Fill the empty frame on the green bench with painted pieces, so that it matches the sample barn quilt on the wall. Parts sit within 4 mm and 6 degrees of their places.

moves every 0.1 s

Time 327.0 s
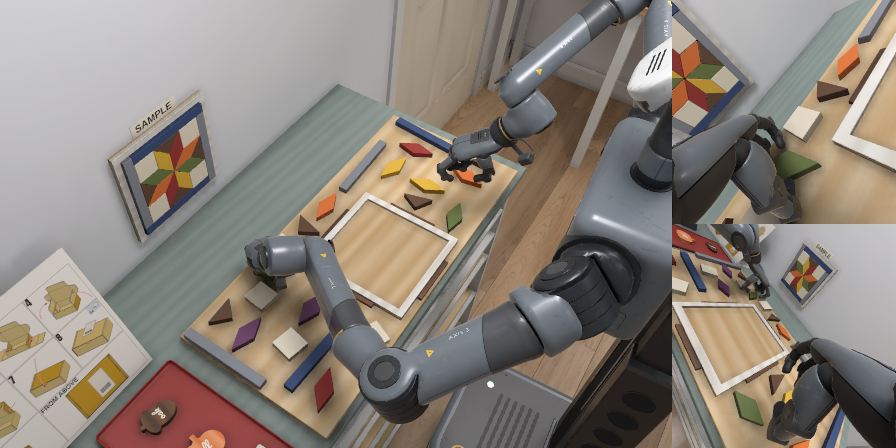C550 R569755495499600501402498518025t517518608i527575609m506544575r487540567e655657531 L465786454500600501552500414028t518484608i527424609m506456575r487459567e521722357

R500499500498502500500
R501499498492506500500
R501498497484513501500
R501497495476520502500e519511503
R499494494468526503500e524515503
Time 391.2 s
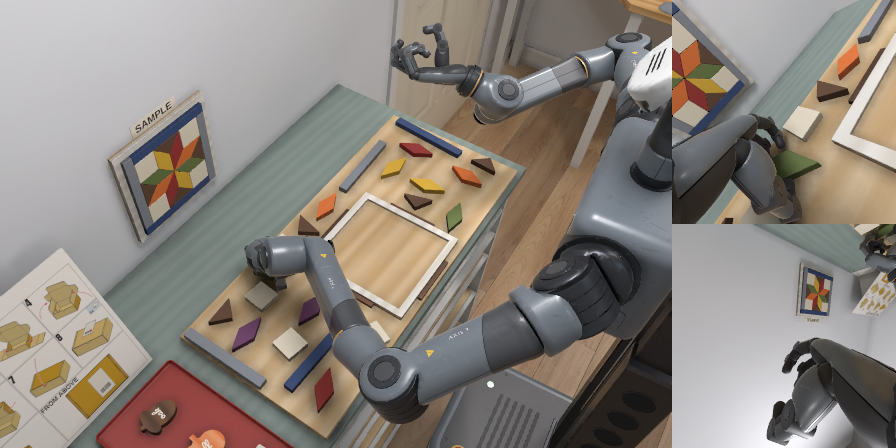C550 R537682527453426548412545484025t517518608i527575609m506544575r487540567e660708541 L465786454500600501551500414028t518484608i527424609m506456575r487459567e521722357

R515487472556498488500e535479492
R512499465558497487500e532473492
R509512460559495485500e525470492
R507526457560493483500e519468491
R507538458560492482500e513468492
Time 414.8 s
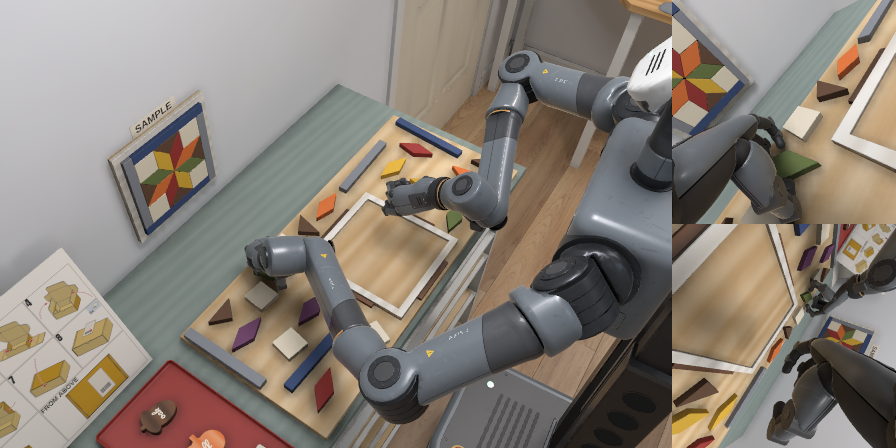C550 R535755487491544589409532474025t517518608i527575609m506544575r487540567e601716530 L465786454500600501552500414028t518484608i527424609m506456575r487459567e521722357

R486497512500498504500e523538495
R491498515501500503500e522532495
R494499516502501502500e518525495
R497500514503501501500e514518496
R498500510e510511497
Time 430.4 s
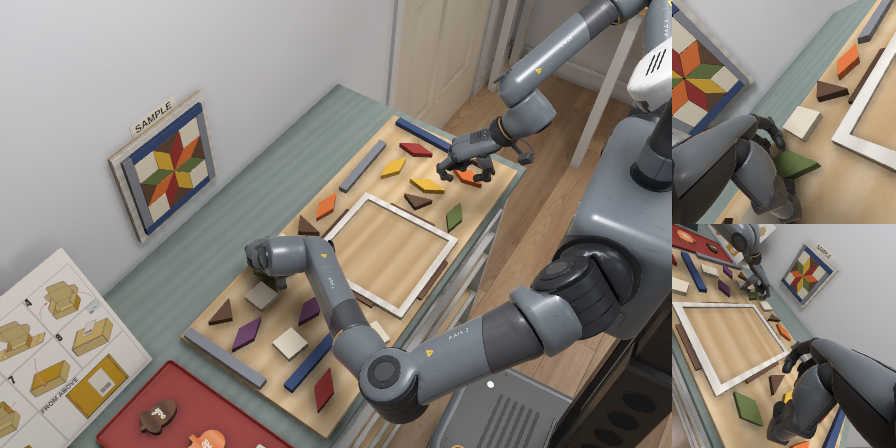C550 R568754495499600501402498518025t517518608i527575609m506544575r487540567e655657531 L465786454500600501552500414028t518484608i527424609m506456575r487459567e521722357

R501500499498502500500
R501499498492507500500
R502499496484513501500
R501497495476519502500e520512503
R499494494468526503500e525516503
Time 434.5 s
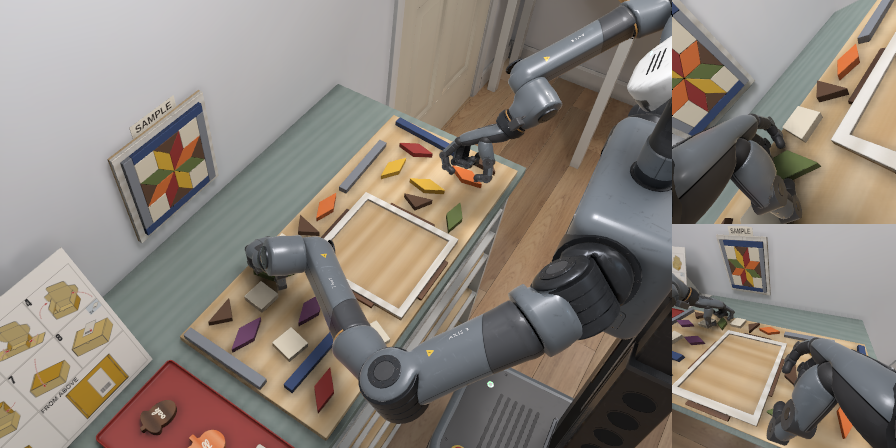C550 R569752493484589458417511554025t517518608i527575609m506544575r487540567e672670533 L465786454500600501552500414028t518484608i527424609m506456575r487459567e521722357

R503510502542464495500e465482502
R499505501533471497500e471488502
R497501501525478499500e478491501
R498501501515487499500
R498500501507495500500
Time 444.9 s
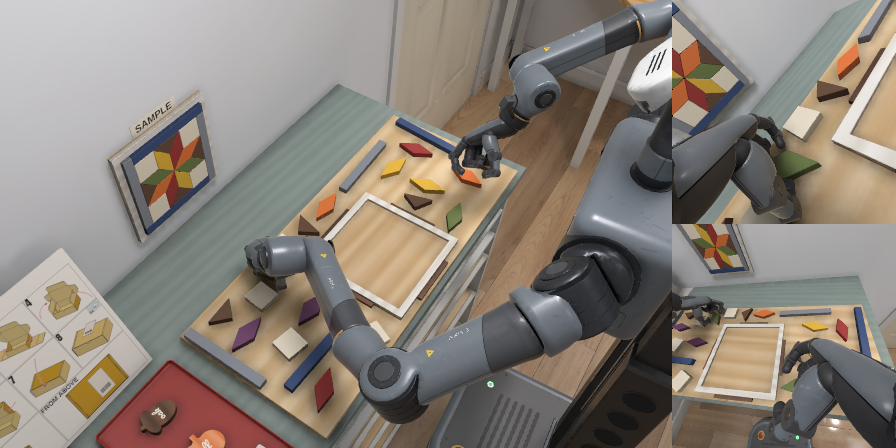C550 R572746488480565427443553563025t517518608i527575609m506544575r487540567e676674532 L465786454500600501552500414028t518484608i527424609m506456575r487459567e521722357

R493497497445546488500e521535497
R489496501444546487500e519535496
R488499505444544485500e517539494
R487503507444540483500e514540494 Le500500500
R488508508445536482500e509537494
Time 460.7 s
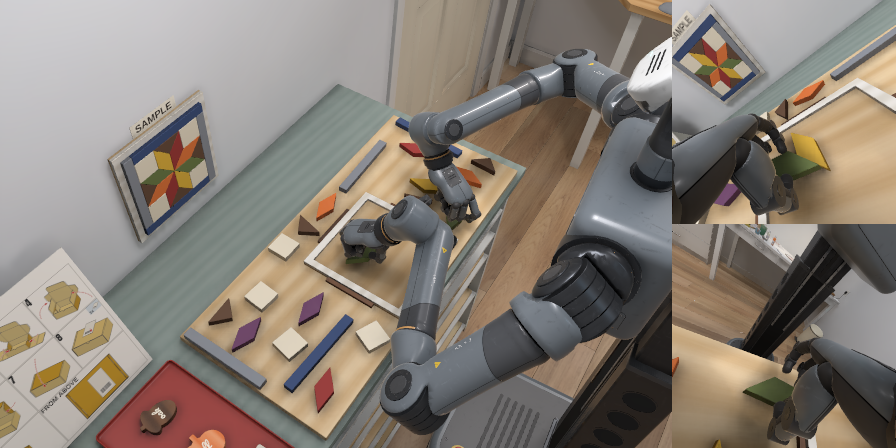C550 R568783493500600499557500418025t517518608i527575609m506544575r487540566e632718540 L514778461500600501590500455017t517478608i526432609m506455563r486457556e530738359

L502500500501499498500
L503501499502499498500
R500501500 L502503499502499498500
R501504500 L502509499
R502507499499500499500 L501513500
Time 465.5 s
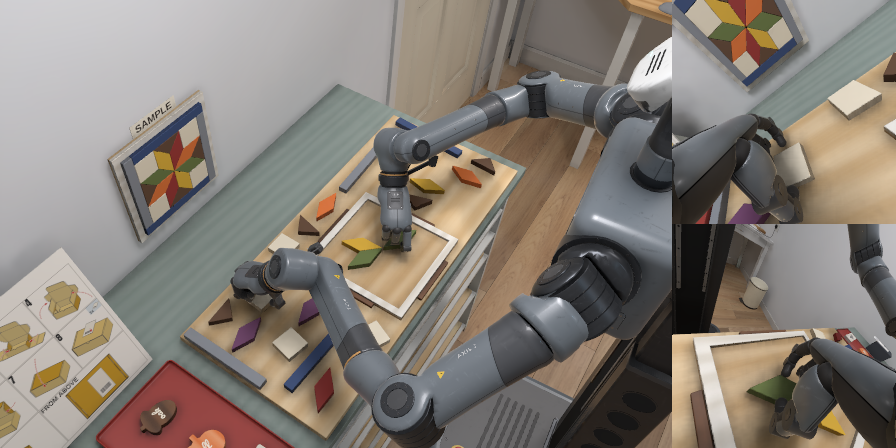C550 R534784474500600501501501400017t517523608i526568609m506545564r486543557e613726531 L459784438500600501586500448037t517490614i527417615m506456574r487460567e526724347

R499503501 L500505500
L500503499
hold
R500500500 L500500500
Rt501506498i500494498m500500499 Lt501497496i500503496
Rt500502499i500498499m500500499 Lt501495494i500505494
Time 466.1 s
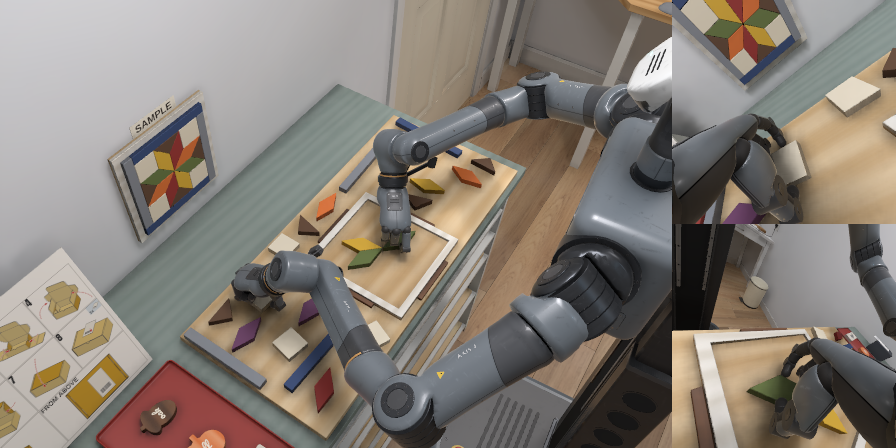C550 R534785475500600501501501400017t517523608i526568609m506545564r486543557e612726531 L459786438500600501586501448037t517490613i527417615m506456574r487460567e526725348

Rt500499500i500501500m500500501 Lt500495495i499505495
Rt500498500m500500501 Lt500495498i500505498
Rt500497500i500502500 Lt499500500i500502500
Ri500504500m500499504r500499503 Lt500498500i500502500r500500499
Rm500500506r500498506 Lt501496500i500503499m500501498r500500497
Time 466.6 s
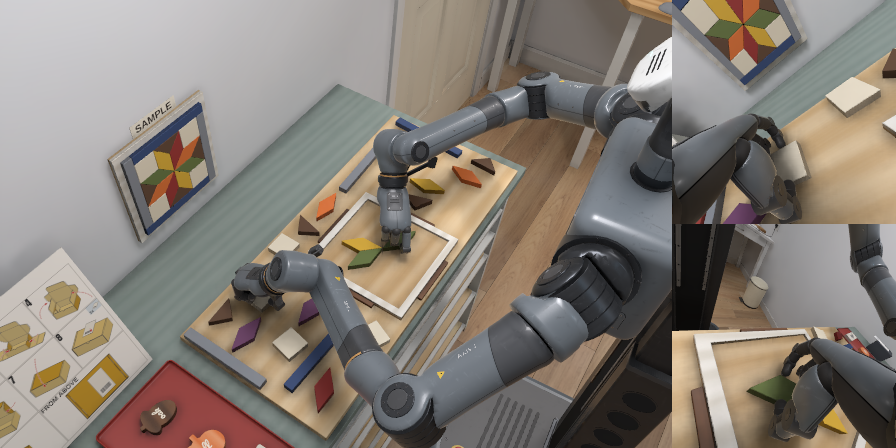C550 R534785475500600501501501400021t517520608i526571609m506544565r486543558e613726531 L459786438500600501586501448029t517485608i527423610m506456574r487460567e526725348

Rm500500506r500498507 Lm500500497
R500499500m500500506r500499505 L500500500t501495499i500504499m500500497r500500497
R500495500r500499504 L500498500t500495499m500500497r500500497
R501490501t500498500i500502500m500500503 L500495500i500504499m500500497
R505488506500502499500 L500490500t500495499i499505499r500499498
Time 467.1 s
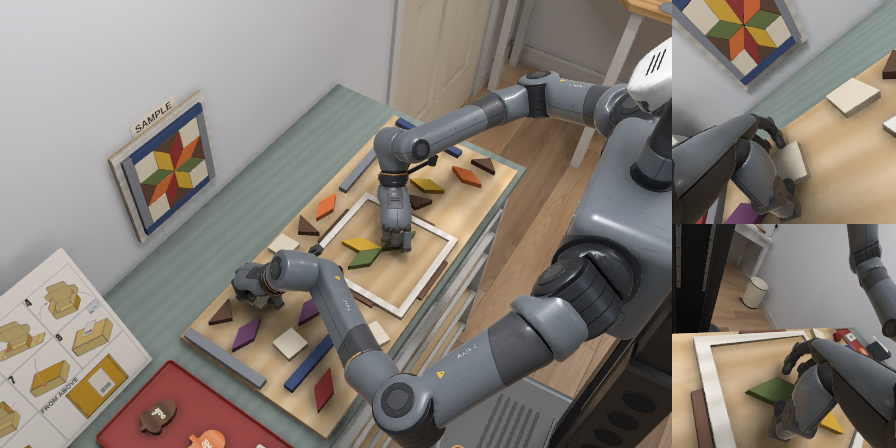C550 R534784475500600501501501400022t517519608i526573609m506544574r487540566e613726531 L459785438500600501586501448027t517483608i527424609m506456570r487460562e526724347

R511489513500504499500m500500501 L501485501t501494499m500500498r500499498
R520492522500507500500 L506482504i500507498m500500498r500499498
R527494531500509500500 L513482508
R532498537499511500500e546485518 L523486514499499499500t501492498i500508497m500500497r500499498
R535500541499512500500 L530491519499498499500
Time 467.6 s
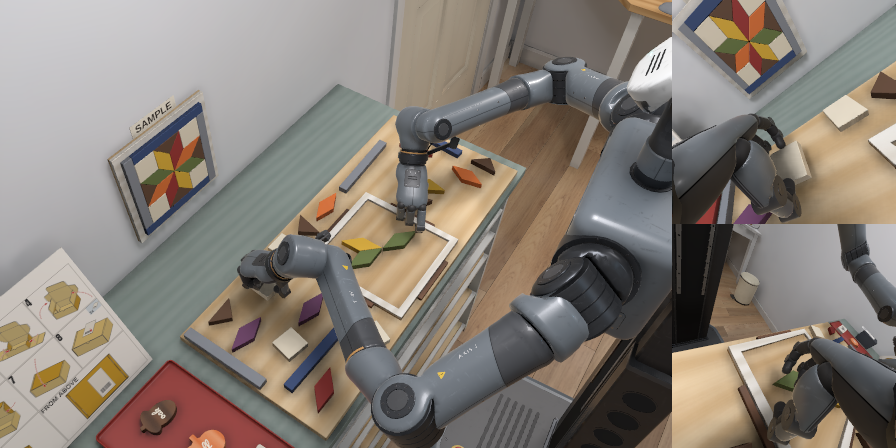C550 R545779488500600500487500401025t517518608i527575609m506544575r487540566e629721539 L465777441500600500586500449027t517483608i527424609m506456567r487458559e525722347

R536500542500513499500 L536496523500498500500e500507507
R536500542500513499500 L540499525500498500500m500499498r500499498e500509509
R535500541499512499500 L541499525500498500500
R535501541499512499500 L541500526500497500500
R535502542500513499500 L541502525
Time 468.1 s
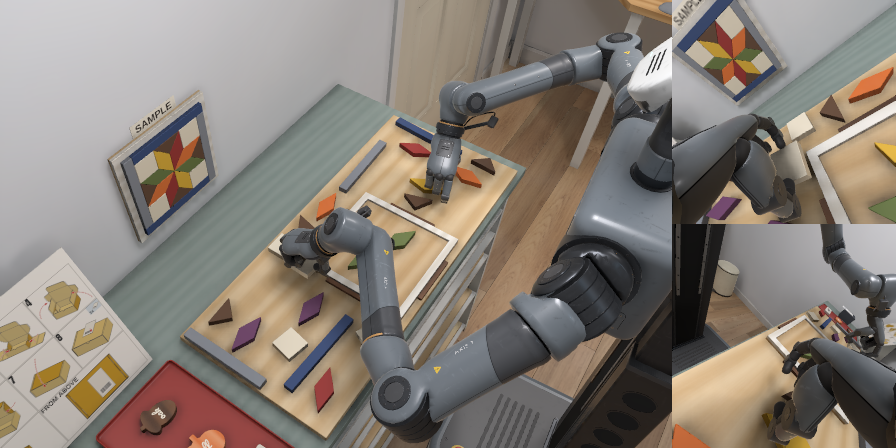C550 R565779510501600499464499407025t517518608i527575609m506544575r487540566e655708542 L486775454500600500588500453028t517483608i527424609m506455563r486457556e526728353

R535504541500513500500 L540504525500498499500
R530506535500510500500 L534505521500498499500
R523507527500508499500 L527505517e501509516
R514507518500505499500 L517504511500499500500
R508505510500503499500 L509503506
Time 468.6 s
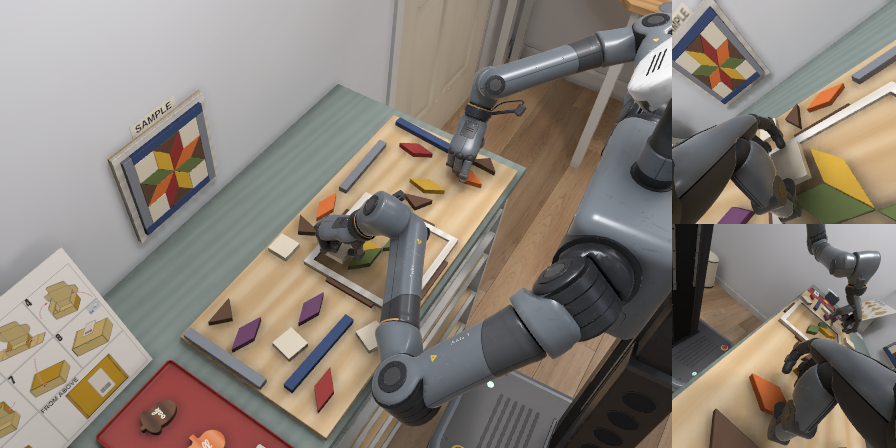C550 R579782527500600499448499415025t517518608i527575609m506544575r487540566e668696540 L502778464501600501590500456028t517483608i527424609m506455563r486457556e527735361

R504503504 L504502502
R501501501
R500500500500500500500
L500500500
hold
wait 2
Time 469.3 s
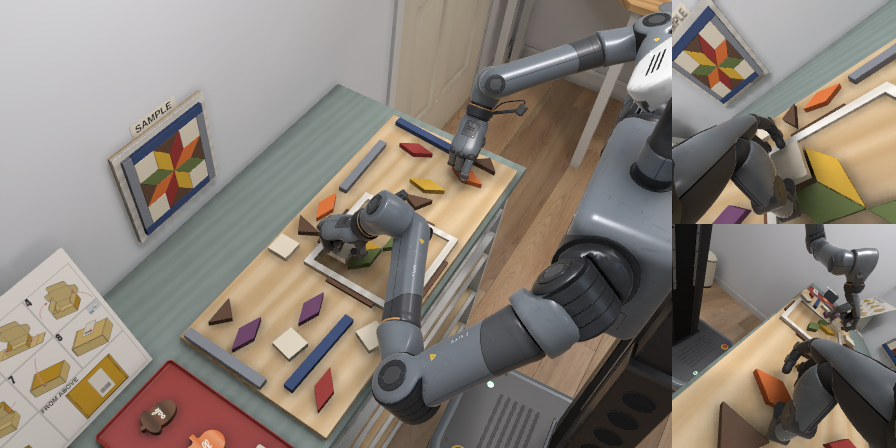C550 R580783528501600499447499416025t517518608i527575609m506544575r487540566e668696540 L503778464501600500590500456028t517483608i527424609m506455563r486457556e527735362

L501502499501500500500
R500501499 L501504499
R499504499500500501500 L501508499501500500500
R499507500501499502500 L501511499
R499508500 L501509500
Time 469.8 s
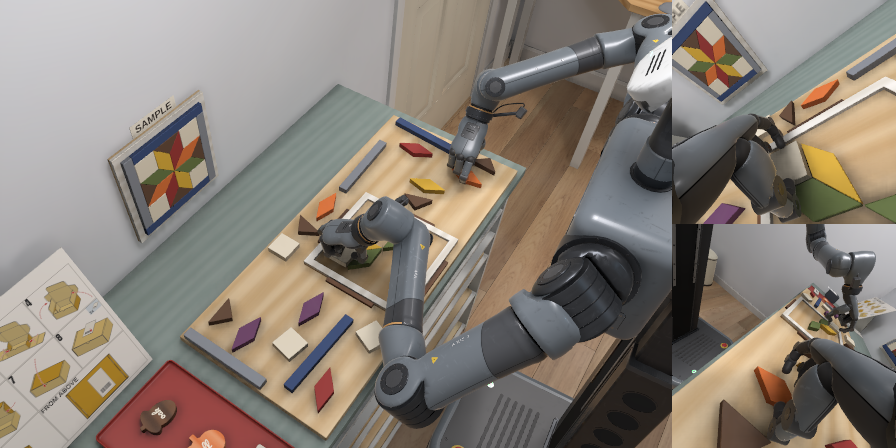C550 R580785528499600500447499415025t517518608i527575609m506544575r487540566e668697540 L504782464501600502590500456028t517483608i527424609m506455563r486457556e528737361

R500508500500500501500 L501505500
R500506500 L502502500
R500504500 L502501500
hold
hold
Rt501503500i500497500 Lt501494499i500506499
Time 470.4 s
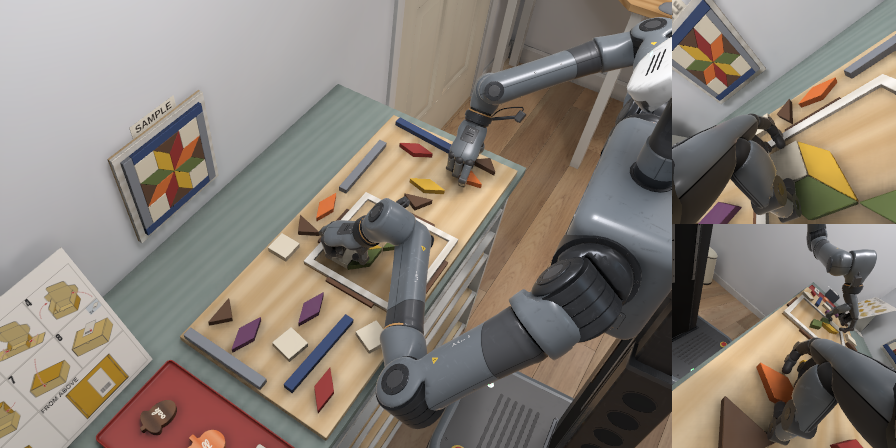C550 R580787528499600499447499415025t517518608i526575609m506544575r487540566e668699540 L504783464501600502590500456028t517483608i527424609m506455563r486457556e529737361

Rt500506500i499495500 L500500500t500498500i500502500
Ri499495500 Lt500501500i500499500
Ri499495500 Lt500502500i500498500
Rt500497499i500499499
Rt501500499i500497499m500500499 Lt500502500m500501504r500501503
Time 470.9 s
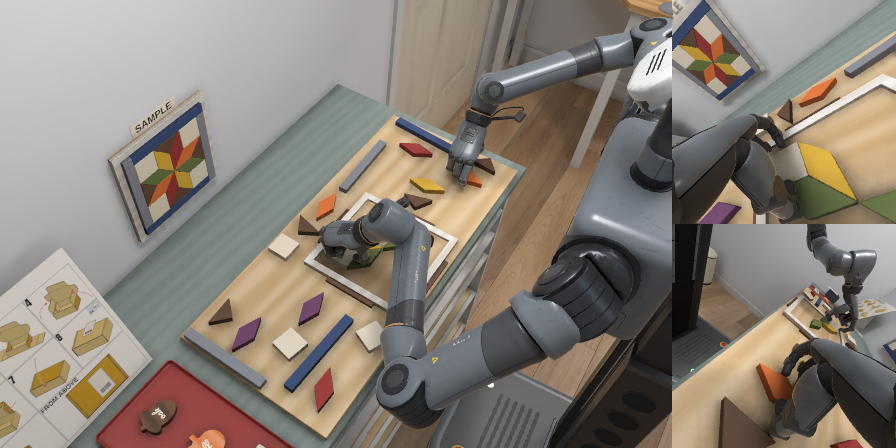C550 R580787528499600499447499415019t517521608i526569609m506544575r487540566e668699540 L504783464501600502590500456030t517485608i527422609m506455564r486457556e529737361

Rt501502499m500500497r500501498 L500499500t500501500m500502507r500501505
R501497500i500496499r500500497 L500495500m500502507r500501505
R501494500t500504499i499496499m500500497r500500497 L500490499t500497499i500503499m500500508r500502508
R500490500i500495498m500500497r500500497 L499491492500498500500t500498500i500502500m500499505r500502505
R499486498t500505499i499494498m500500497 L498494483500495500500t501495499i500504499m500499501r500501502
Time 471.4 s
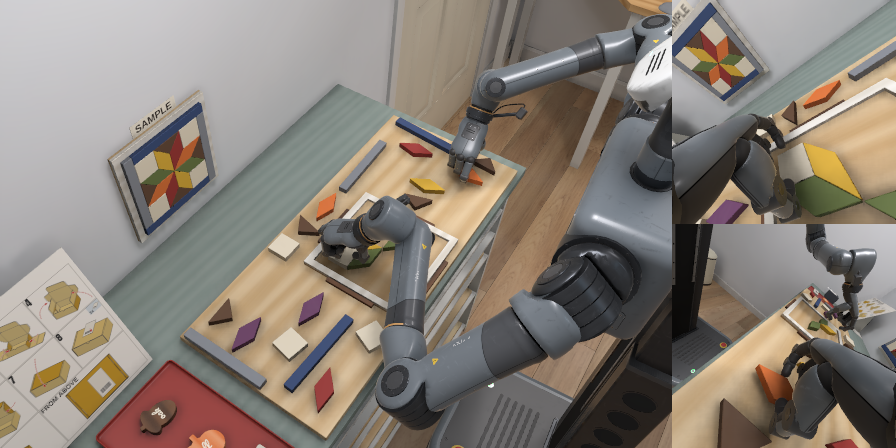C550 R580784528499600499447499415017t517522608i526568609m506544570r487540562e669697540 L504780462501600502591500458027t517484608i527424609m506456574r487460566e529737360

R495481493500502500500m500500497r500500497 L497497471500492500500t500499500i500501500m500500501r500500501e504495478
R490479487500505500500t501506498i500493497m500500497 L496498460500489500500t500497499i500503499m500500499r500500499e507492470
R482483477500509500500 L494499452500487500500t500501500i500500501m500500501r500500501
R476489469500512500500t501507497i499492497m500500497r500501498 L494500447499486500500
R472494463500515500500e490510503 L494501446499486500500i500499500
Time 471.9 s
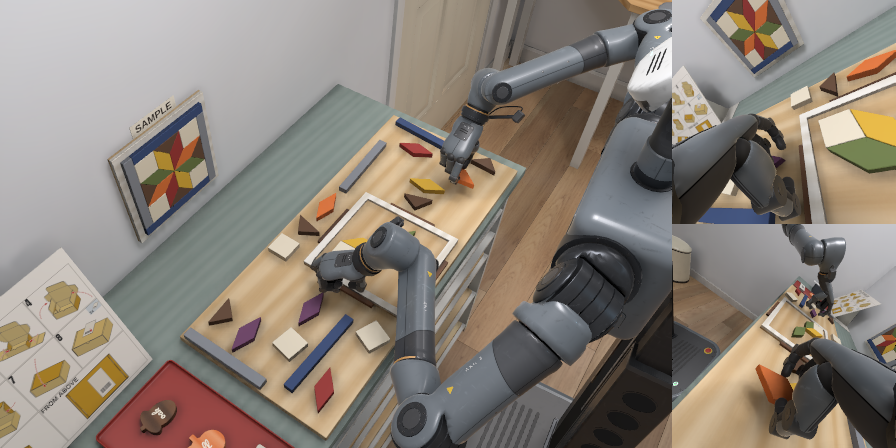C550 R571776517500600500435500424017t517522608i526568609m506544566r487541559e668694540 L501779438500600502598500479025t517482607i527425609m506456575r487460566e533733343

R469497460500516500500e486518504 L494500446499485499500
R467499458499517500500m500501498r500501498e483527504 L494500446499485499500
R466500458499517501500 L494501446499485500500
R466499458500517501500 L494500446499485500500e517472467
R467499458500517501500 L494500445499485500500e516465470
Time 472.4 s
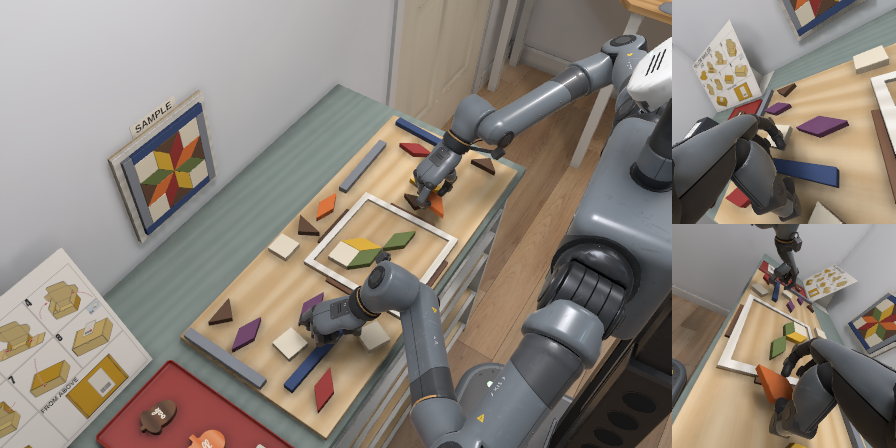C550 R553775495500600499415500448018t517523608i526568609m506545563r487542557e657710541 L498779410501600502600499506025t517483607i527425609m506456575r487460566e543721324

R467499458500517501500 L494501445499486500500
R467500459501518501500 L494502447499486500500
R466500459501518500500 L495503455499488500500
R466501459500517500500 L496505464499490500500
R466502458500517500500 L497505476499493500500
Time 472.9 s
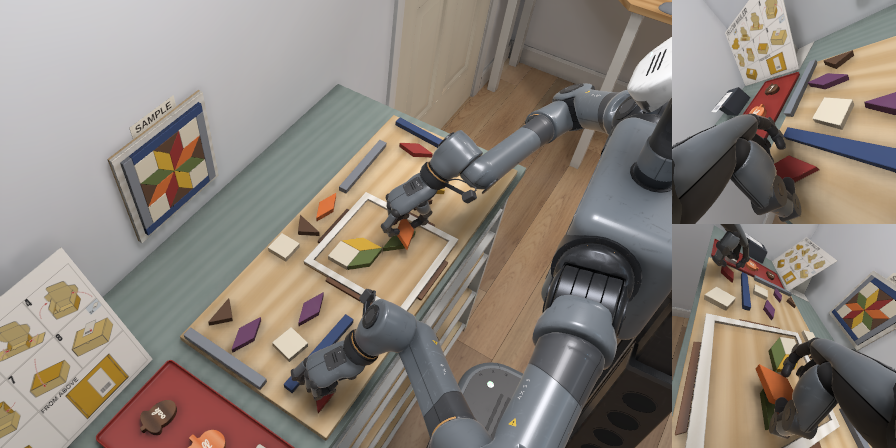C550 R537775475500600499403500474017t517523608i526568609m506545563r487542557e636735532 L495781387501600501597499526025t517483607i527425609m506456575r487460566e550703313

R468505460501517500500 L498504487
R473507465501514500500
R479509473500511500500
R486508483500508500500 L501500500500499500500
R492506490
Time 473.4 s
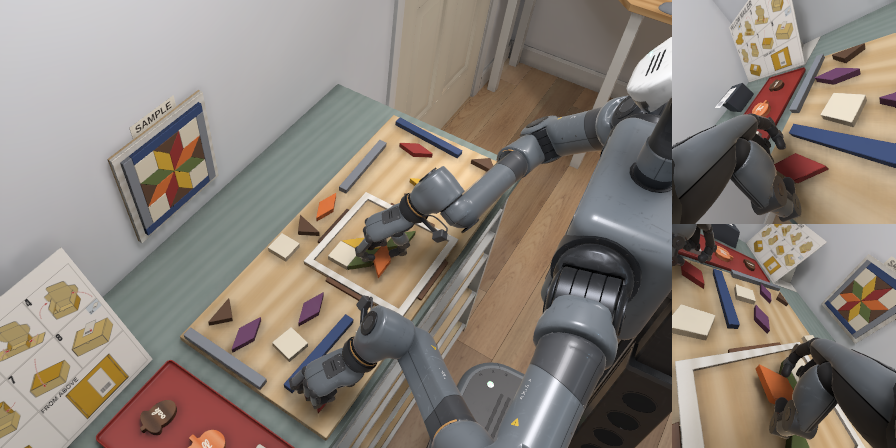C550 R523779458501600499400501498017t517523608i526568609m506545563r487542557e618746517 L494782384501600500595499530025t517483607i527425609m506456575r487460566e551702312

R497503496500502501500
hold
hold
hold
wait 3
R500502501499499501500
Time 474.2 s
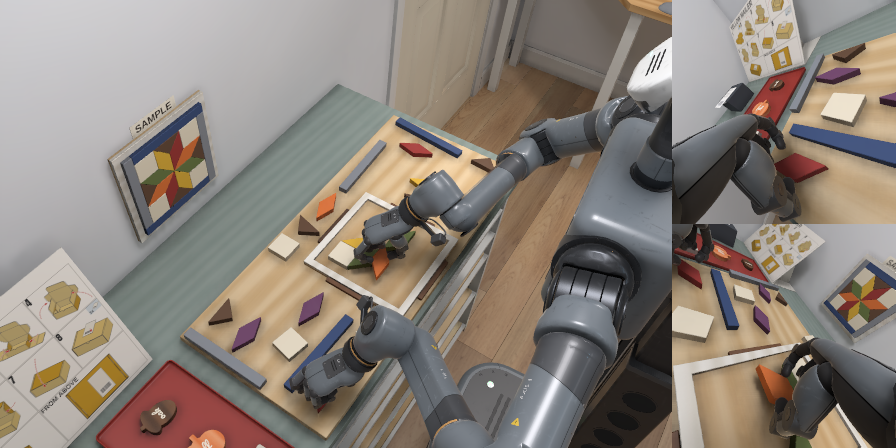C550 R523780458500600499400500499017t517523608i526568609m506545563r487542557e617747515 L495782384501600500595499530025t517483607i527425609m506456575r487460566e551702312

R499505502498499501500 L500500501
R499510502 L499504502500501500500
R500513501 L499508504
R500511501 L500509503
R500507501 L500508501
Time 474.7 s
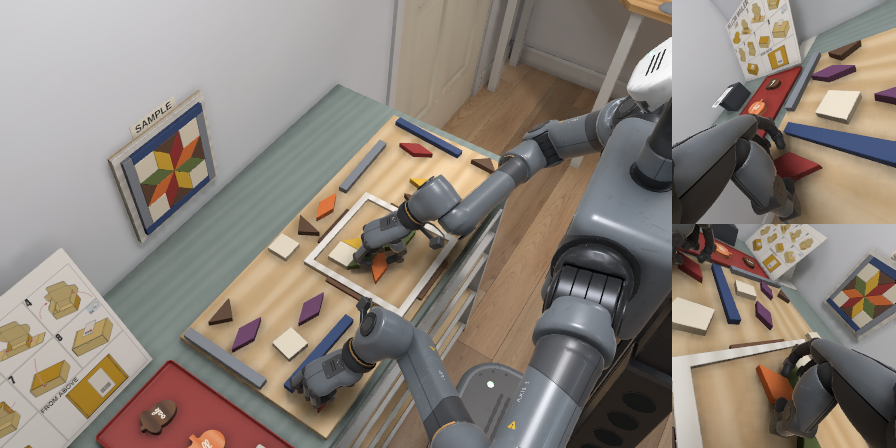C550 R522785458499600497400499498017t517523608i526568609m506545563r487542557e619748515 L494785385501600500596499529025t517483607i527425609m506456575r487460566e551706313

R500503501 L500506500
R500501501t501505498i500493497r500501500 L501504500t500497500i500502500
Rt500502499i500498499r500501500 Lt500495500i500505500
Rt500499500i500501500r500499500
Rt500498500r500499500 Lt500497500i500505500
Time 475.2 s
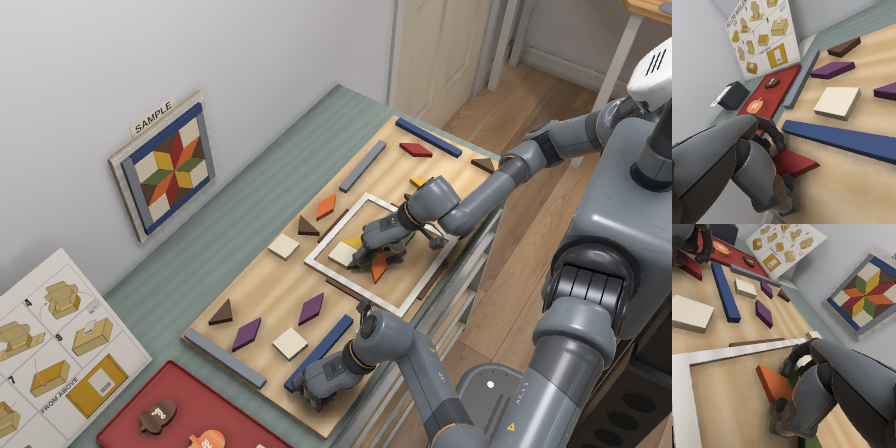C550 R522785459499600497400499498018t517522608i526569609m506545563r487542557e620748515 L494786385501600500596499529019t517479607i526430609m506456575r487460566e551707313

Rt500497500i500502500 Lt500498500i500505500
Ri500504500m500499504r500499503 Lt500502500i500501500
Rm500500506r500499505 Lt500499499i500502499m500500498r500500499
Rm500500506r500499505 Lm500500497r500500497
Rm500500506r500499506 Lt501496499i500504499m500500497
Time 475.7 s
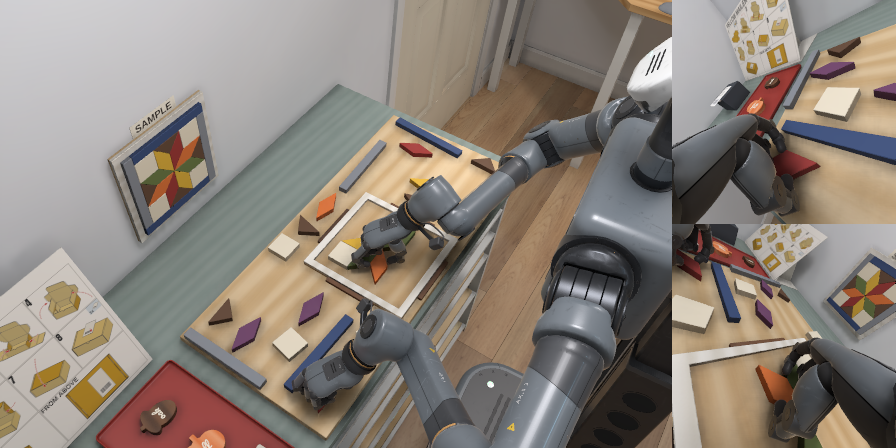C550 R522785459499600497400499498022t517520608i526573609m506545569r487540562e620748515 L494786385501600500596499529018t517478607i526431608m506456572r487460565e551707313

R500495500m500499505r500500505 L500497500m500500497r500500497
R500490502t500498500i500502500m500499504 L500494500t500497500m500500497r500500497e497491500
R502487508500499500500 L500490500t500496499i500505498m500500497r500499498
R505488517500497500500 L500486501500501500500t500495499i500506498r500499498
R509491530500495500500m500500501e517485523 L503482506500505500500t500494498m500500497r500499498
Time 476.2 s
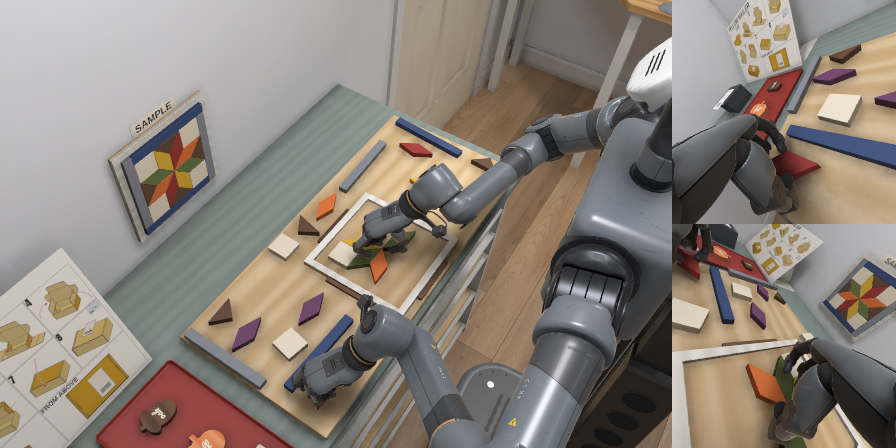C550 R524780464499600497400499495025t517518608i527575610m506543574r487541566e621746518 L494781385501600500596499528017t517478608i526432609m506456568r487459561e550702313

R513495540500493500500e525481528 L506481513500511500500
R515497548501492500500e531477530 L510484522500518500500t501493498i500508497m500500497r500499498
R516499552501491500500 L514490529500525500500
R516500554500491500500 L516495534501530500500m500499498r500499498
R515500555500491500500 L518499538501534499500
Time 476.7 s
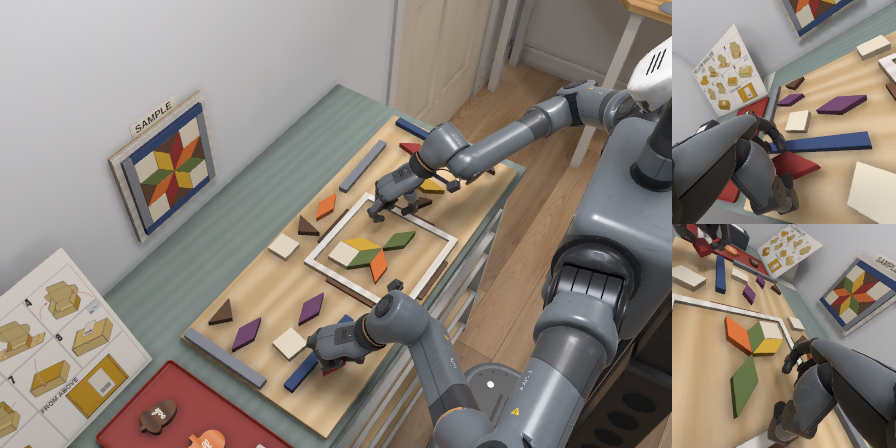C550 R532779491499600498402499480025t517518608i527575610m506543575r487541566e637734533 L502776399501600500599499485017t517477608i526432609m506455564r486457558e549695313

R515500555500491500500 L519500540501535500500
R516500555500491500500 L520501540501535500500
R516500555501491499500 L520500540500535500500
R516500554501491499500 L519500541500535500500
R515500555500491500500 L519500541501536499500
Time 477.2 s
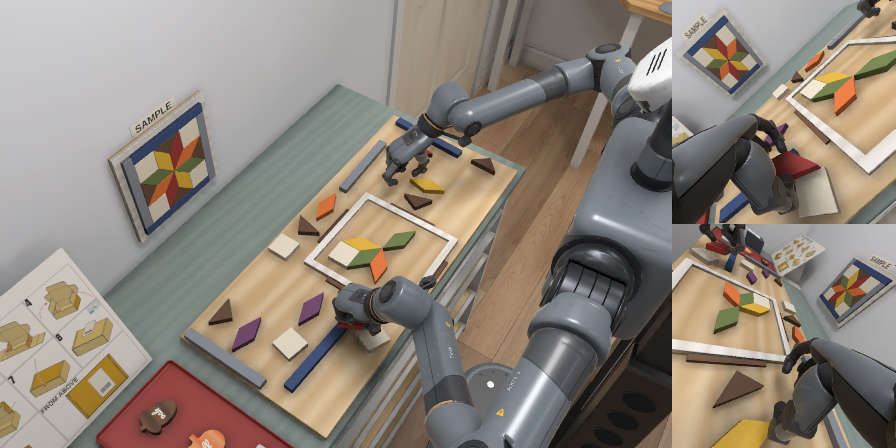C550 R541779520499600499407499463025t517518608i527575610m506544575r487541566e650715541 L513776420500600499570499428017t517477608i526432609m506455564r486457557e545702316

R516501555500491500500 L519500541501536499500
R516502555500491499500 L520500541501535500500
R516504553501491499500 L520500541501535500500
R513505545501492500500 L520500541501535499500
R510507535500493500500 L520500541501535499500
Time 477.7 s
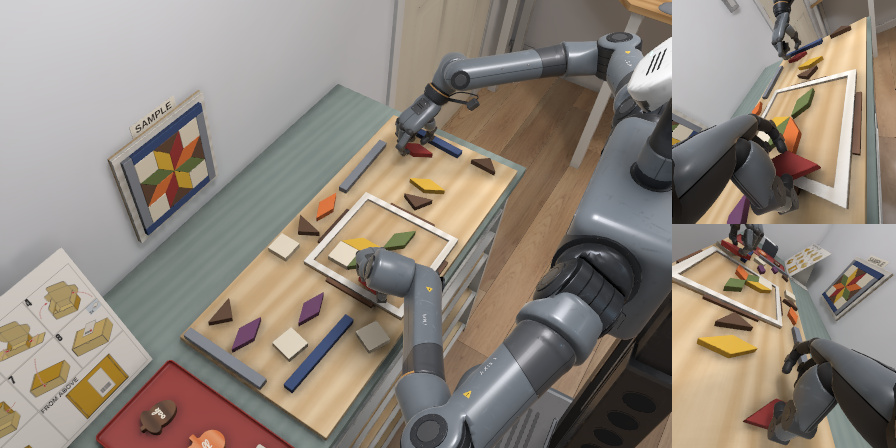C550 R549781547499600499414499449025t517518608i527575610m506544575r487541566e653709542 L523776441500600500512500401017t517477608i526432609m506455564r486457557e534710328

R506507523 L520501541501536500500
R504506513500498499500 L519503539500535500500
R502503505 L517504533500529500500
R500501501 L514504526500523500500
R500500500501500500500 L509504516501515500500
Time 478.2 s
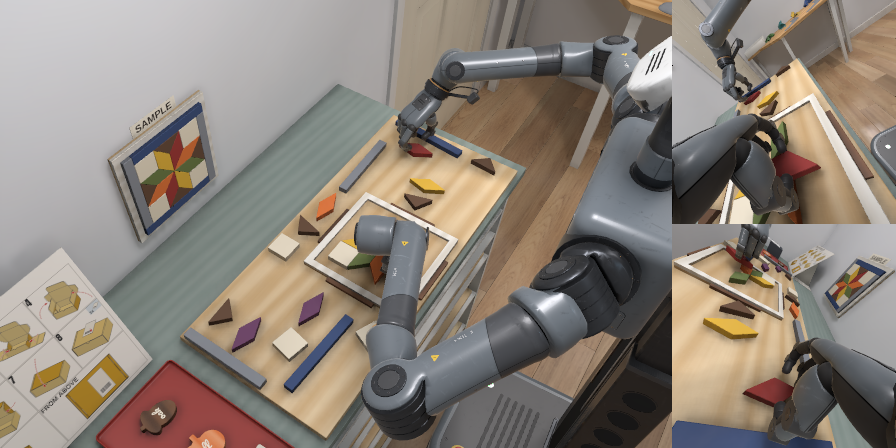C550 R551783552500600499415499447025t517518608i527575610m506544575r487541566e651711542 L532778458500600500460500409017t517477608i526432609m506455564r486457557e521715348

L505503509501508499500
L502502503500503499500
L501500501500501500500
hold
hold
L500500500
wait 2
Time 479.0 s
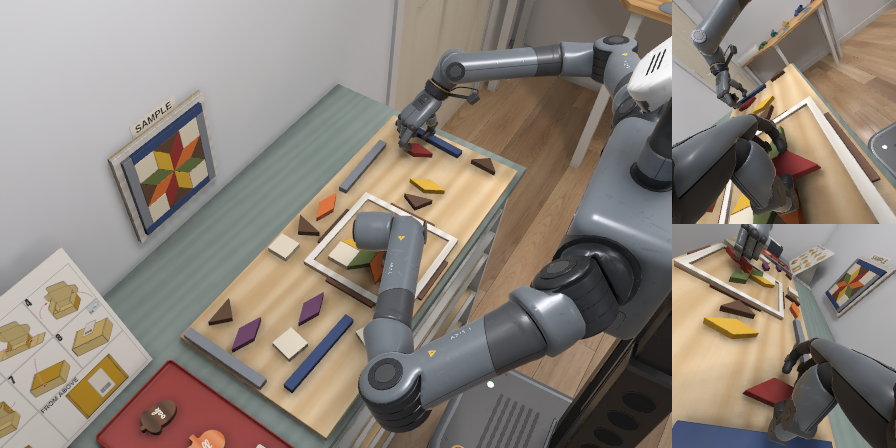C550 R551783552500600499415499447025t517518608i527575610m506544575r487541566e651711542 L533779460500600501455501410017t517477608i526432609m506455564r486457557e520716351

L499502498498499499500
L499504497496498498500
R498504498500499500500 L500509497
R497508497500499501500 L500513499
R497509498 L499511500
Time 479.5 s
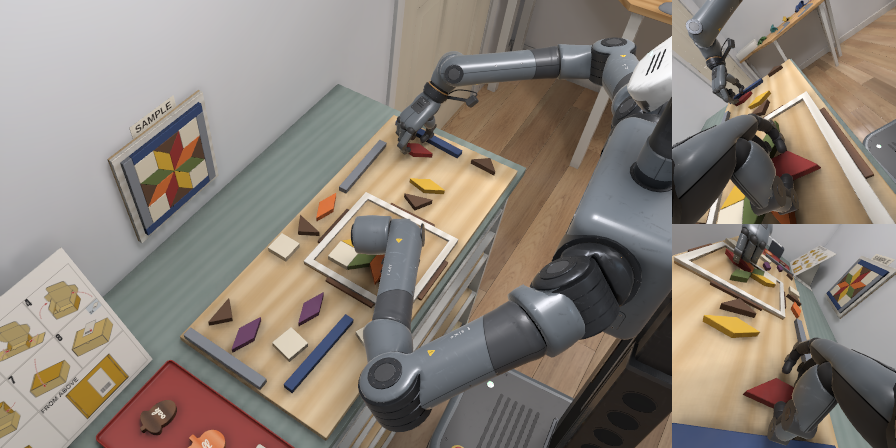C550 R550785551499600500416499446025t517518608i527575610m506544575r487541566e651712542 L533783459502600497457498410017t517477608i526432609m506455564r486457557e520717352

R499508499 L499506501
R500506499 L499503501
hold
R500501500
Ri500497500 L500500500t501495498i499506498m500500499r500500499
Ri500494500 Lt501498499i500502499m500500499
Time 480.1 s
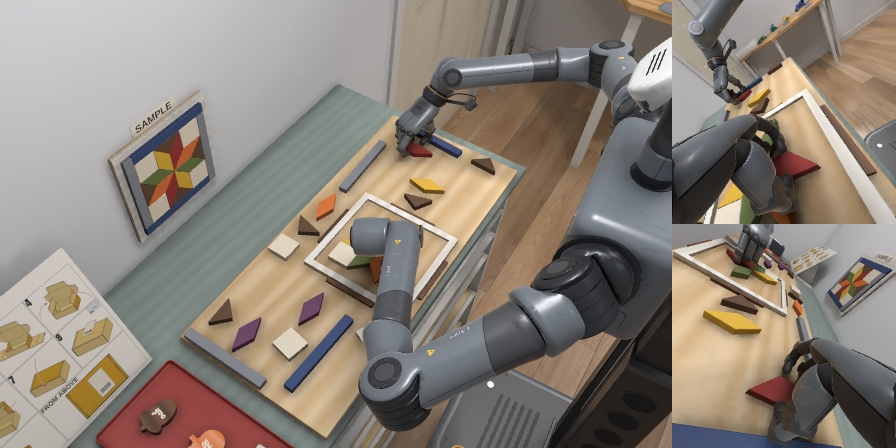C550 R550787551499600499416499446024t517518608i526574610m506544575r487541566e650714542 L532784459502600497457499410017t517477608i526432609m506455564r486457557e521718353

Lt500501500i500499500m500500501r500500501
Ri500494500 Lt500502500m500500501r500500501
Ri500494500 Lt500503500i500498500
Ri500494500 Lt500503500i500497500
Lt500501500i500497500m500501504r500501503
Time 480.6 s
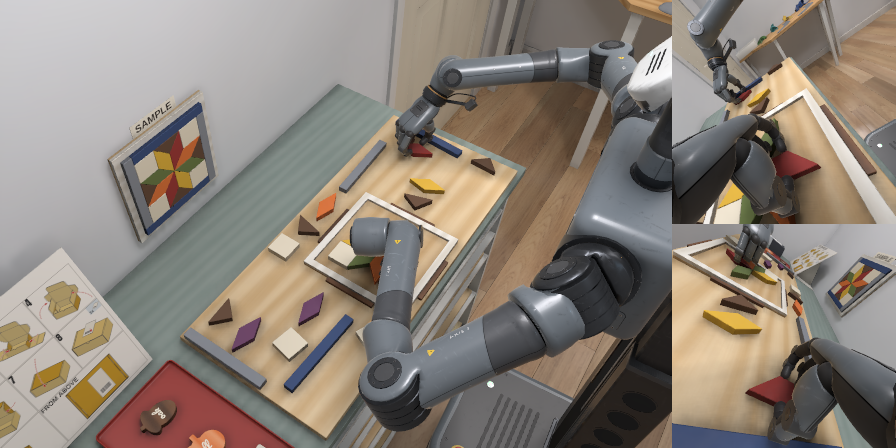C550 R550787551499600499416499446020t517518608i526565610m506544575r487541566e650714542 L532784459502600497457499410021t517480608i526429609m506455564r486457558e521718353

Rt501504499i500498498m500500499 Lm500501507r500502506
R501500500t501505499i500497497m500500497r500500498 L500499500m500501507r500502507
R501498500r500500497 L500494500m500500506
R500495500i500495498m500500497 L500490499t500502500i500497500r500500503
R500489500t500503499m500500497r500500497 L498489493500502500500t500508503i501492503m500500502r500500502
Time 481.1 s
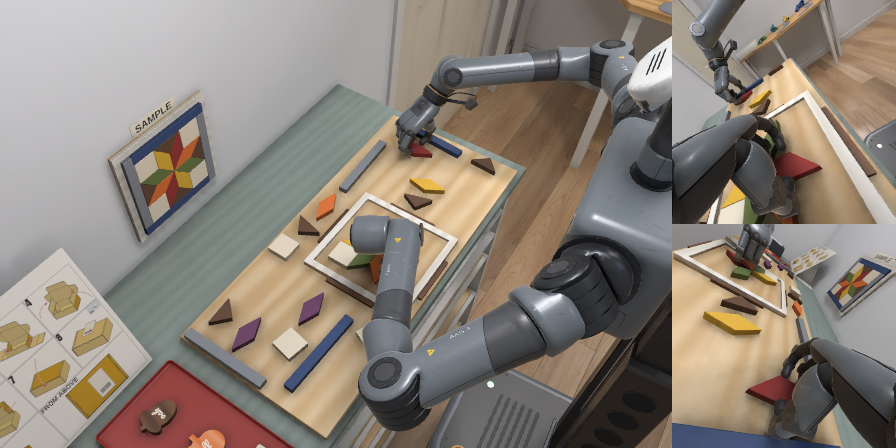C550 R550786551499600499416499446018t517521608i526566609m506544572r487541564e650713542 L532782459502600497457498410023t517481608i526427609m506456574r487459565e520717352

R499485498i499493497m500500497r500500497 L495491484500504500500t500509505i501491506m500500501
R497481492500501500500t500504498m500500497 L491494471501508500500
R494479485500503500500i499492497m500500497r500500497 L489496461501511500500t500503503
R489482474500506500500e503489502 L487498453501513500500
R485488465500508500500t501504497m500500497r500501497e499492502 L486500449501514500500
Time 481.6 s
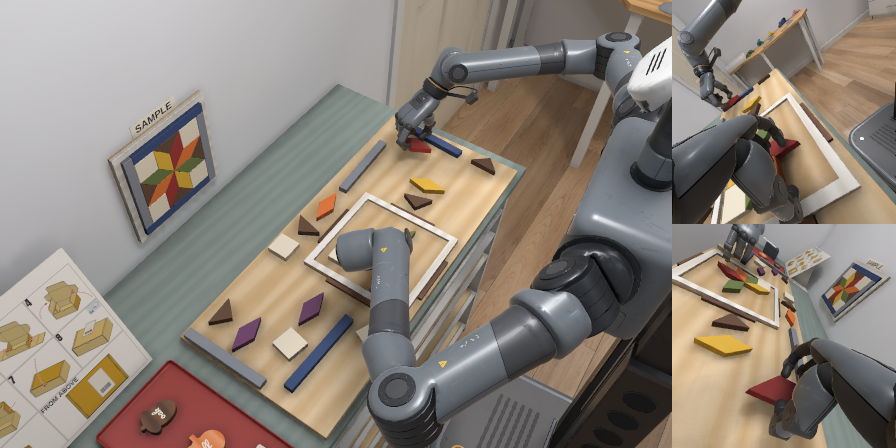C550 R547777545499600500413499450017t517521609i526567610m506544567r487541559e652708543 L527779443501600499443499418036t517490614i527418615m506456575r487460567e523708341

R482494458500509500500 L485502447501515500500
R480498454500510500500 L485503448500515500500
R480500452500510500500m500501498r500501499 L487504456500513500500e510483484
R480500452500511500500 L490505465500510500500e507487490
R480500453500511500500 L493505477500507500500
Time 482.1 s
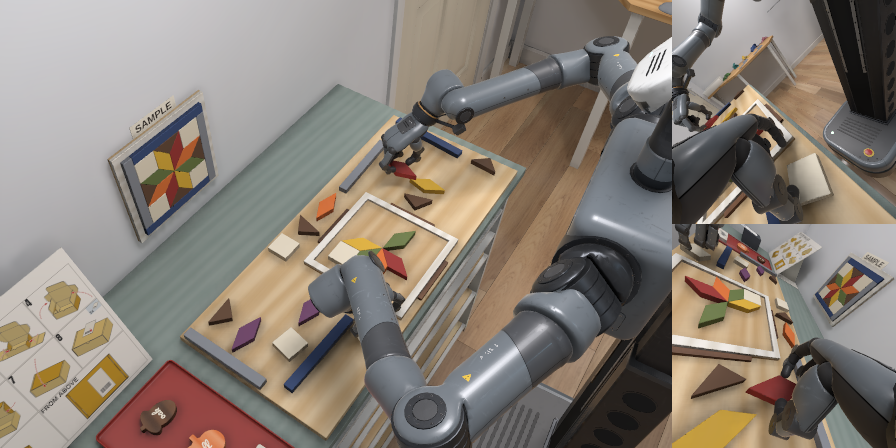C550 R536775521500600500406500467018t517522608i526567610m506545564r486542557e647713542 L520781419500600501425500434036t517490614i527418615m506456575r487460567e529699330

R479500453500511501500 L496505487
R479500453500511501500 L498503494499501500500
R480500453500511500500
R480502453500511500500 L500500500
R480504455500510501500
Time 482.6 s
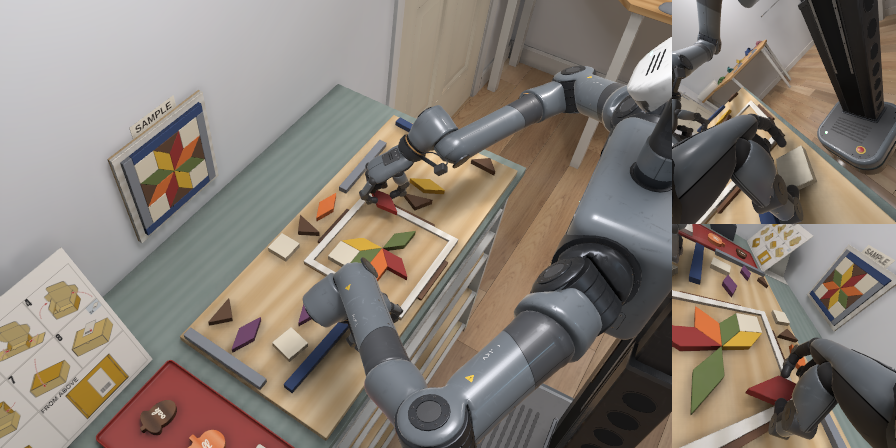C550 R525776496500600500401500487018t517522608i526567610m506545563r486542557e632729535 L519782415500600500423500436036t517490614i527418615m506456575r487460567e530698329

R483506461500509501500
R487508469500507500500
R492508480500504500500
R495506489500502500500
hold
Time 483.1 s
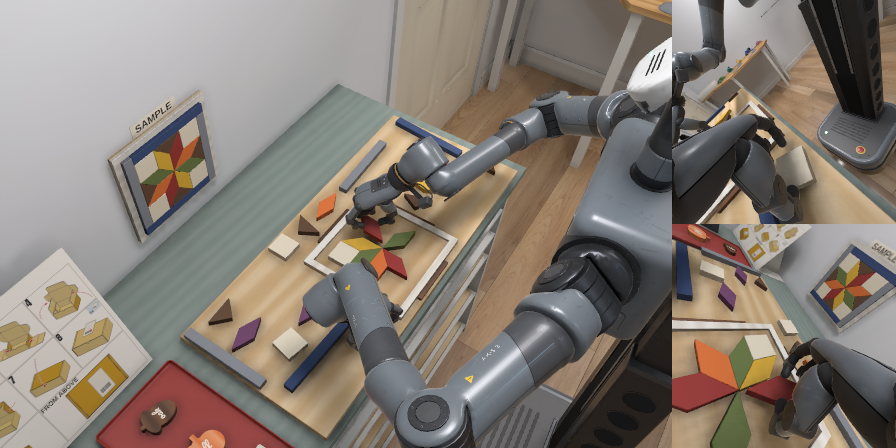C550 R518780481500600500400500498017t517522608i526567610m506545563r486542557e622737527 L519782415500600500423500436036t517490614i527418615m506456575r487460567e530698329

R500501499500500501500
hold
R500500500
hold
hold
hold
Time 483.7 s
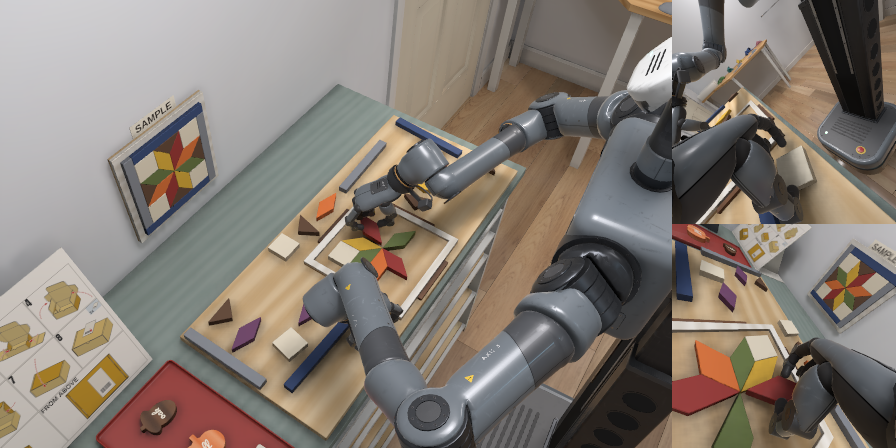C550 R518780481499600500400499498017t517522608i526567610m506545563r486542557e622738527 L519782415500600500423500436036t517490614i527418615m506456575r487460567e530698329

R500499501495500500500
R500499502490500500500
R501501503487499499500
R501503502488499499500
R500509501493499500500 L500504500
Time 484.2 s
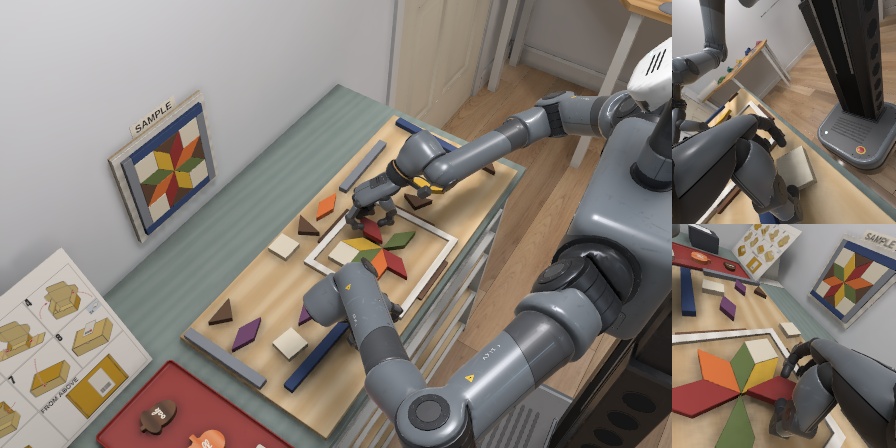C550 R518781481500599483400500497017t517522608i526567610m506545563r486542557e625738528 L519782416500600500423500436036t517490614i527418615m506456575r487460567e530698329

R500513500497500500500 L499508500
R500511498 L499509499
R500506498 L499508499
R500503499 L500505500
R501501499 L501503500
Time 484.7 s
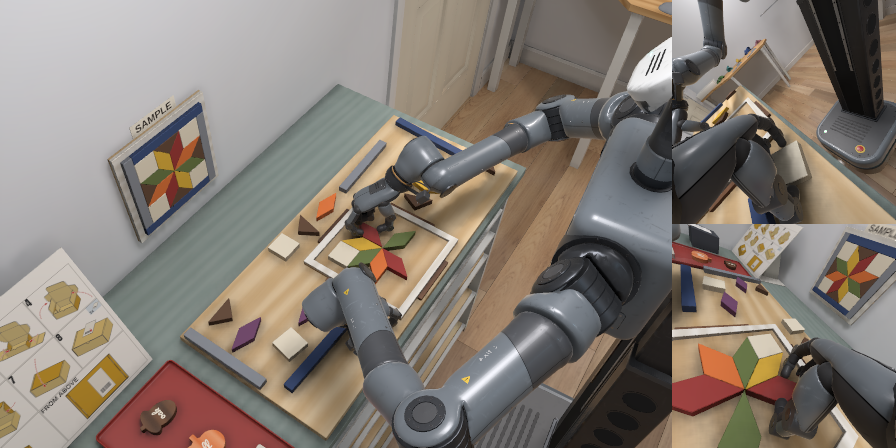C550 R518785481500598482400500497018t517522608i526567610m506545563r486542557e626739527 L519786415500600500423500436036t517490614i527418615m506456575r487460567e530700330

hold
hold
R500500500
Rt500502499i500495498 Lt501495494i500505494
Rt499500500i500499500
Rt500499500i500501500 Lt500496495i500504495
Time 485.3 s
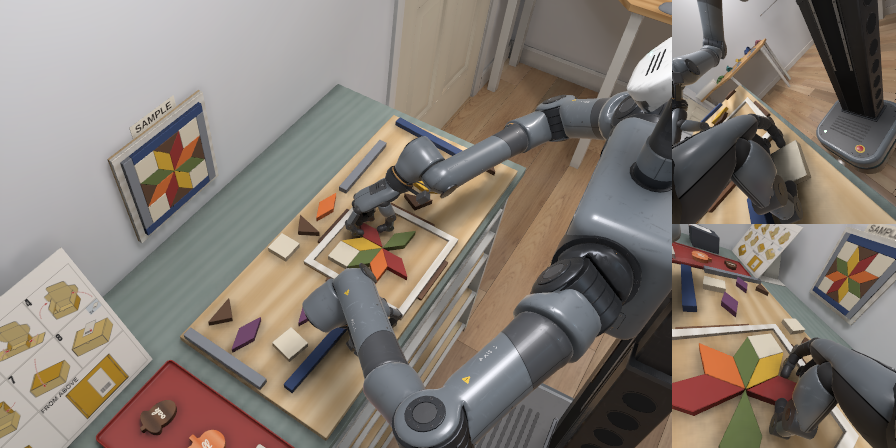C550 R518785480500598482400500497018t517522608i526567611m506545563r486542557e626739527 L519786415500600500423500436030t518486609i527422610m506456575r487460567e530701330

Rt500498500i500502500 Lt499500501i500500501
Rt500497500i500503500 Lt500498502i500502501m500500499r500500499
Rt500498500i500505499m500499505r500499504 Lm500500497r500500497
Rt500501500i500503499m500498507r500499505 Lt501496500i500503499
Rt501502500i500501499m500499508r500499505 Lt500497499m500500497r500500497
